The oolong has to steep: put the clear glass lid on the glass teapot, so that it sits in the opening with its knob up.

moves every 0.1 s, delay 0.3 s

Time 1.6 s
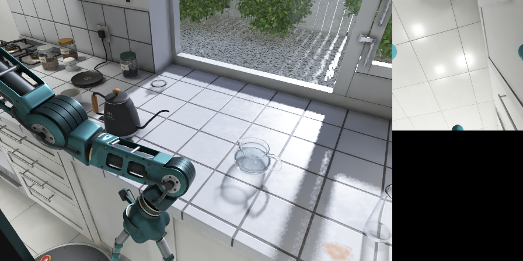C537 R474659342500600500598500522148t500416653i573542653m427542653e431583366

hold
R500500500502498500500t500506500i495497500m505497500
R500500500506494500500t500512500i490494500m510494500
R501498500510489499500i490494500m510494500
R502497502513485498500t500509500i491495500m509495500
R503494506515480498500t500506500i491495500m509495500
R505490510517476497500t500505500i491495500m509495500
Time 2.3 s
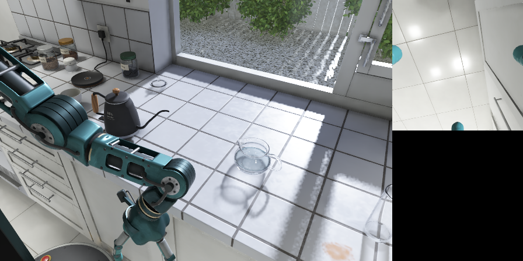C537 R474659342500600505596499527135t500424653i566538653m434538653e431582366

R509485515518473496500t500505500i491495500m509495500
R511482519518471496500t500507500i491495500m509495500
R513479524517470496500t500508500i490495500m510495500
R515477527515470496500t500508500i490494500m510494500
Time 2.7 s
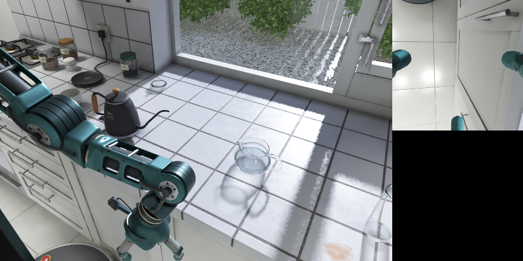C537 R475656345499596527584486552113t500433653i555532653m445532653e432580363

R516476531514470495500t500508500i490494500m510494500
R516474534513469495500t500508500i490494500m510494500
R516473538511469495500t500508500i490494500m510494500
R517473542510469495500t500508500i489494500m511494500
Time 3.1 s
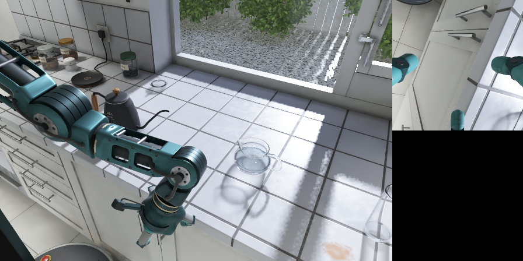C537 R481647356488588546555467577091t500442653i544525653m456525653e436575364

R517473546509469494500t500511500i489494500m511494500
R517472549508468494500t500512500i495497500m505497500
R515472552507468494500t500512500i496497500m504497500
R514473556507468494500t500512500
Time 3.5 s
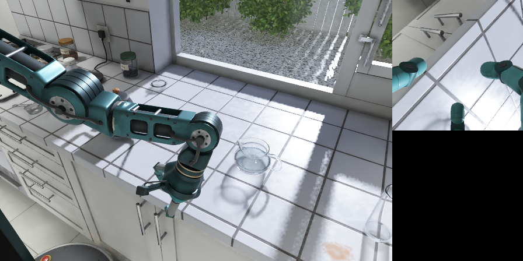C537 R487636372472582551515452586066t500451653i532519653m468519653e441570371

R511475559506469493500t500507498i489493496m511493496
R509476561504470493500t500502500i499499500m501499500
R506477561503472493500t500505499i496498499m504498499
R505478562503473493500t500502500i504503501m496503501
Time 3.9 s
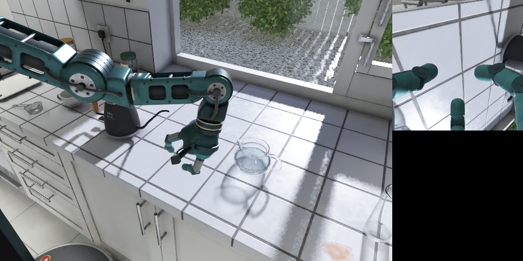C537 R493625394457580542472444578048t500466653i527516653m473516653e446565383

R502481562503474492500t500502500
R499482563502475492500
R496484564502476491500
R493485564502477491500
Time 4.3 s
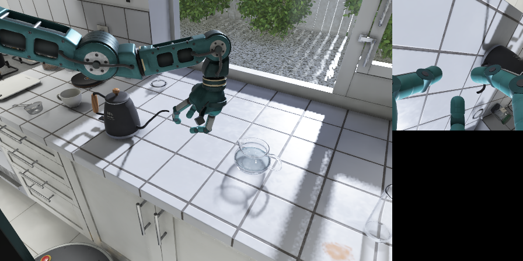C537 R495615418452583527438446557040t500470652i524514652m476514652e447561399

R491487563502478491500
R490487563502479490500
R488489563502480490500
R485491563503481489500
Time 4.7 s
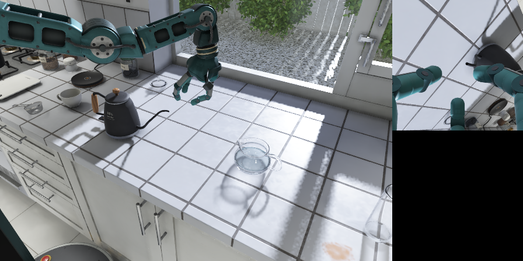C537 R493609444456589512417454530044t500470652i526515652m474515652e444558416

R483492562503481489500
R481493562504481488500
R480493561504482488500
R479494561505483487500
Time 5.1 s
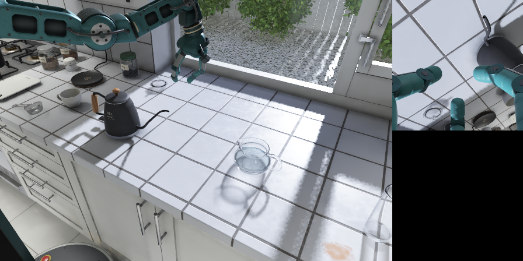C537 R488605470467594504406467503044t500470652i526515652m474515652e437556431

R478495561506483486500
R477497561507483486500
R476498560508483486500
R476498559509483486500
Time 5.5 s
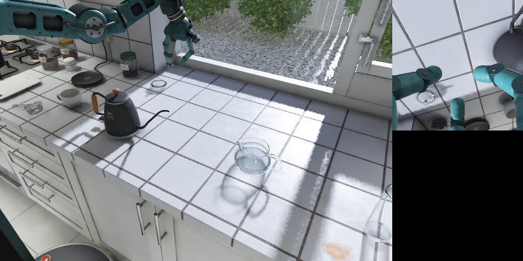C537 R481602495483599502404484477044t500470652i526515652m474515652e428556443

R475499558510482485500
R474499558511482484500
R474499556512482484500
R475500553513483485500
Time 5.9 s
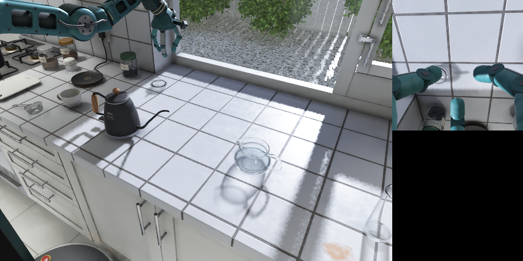C537 R471601520502599511412507454044t500470652i526515652m474515652e418557452

R478501546513484487500
R481500538512486488500
R486500529511489491500
R490500520509492493500
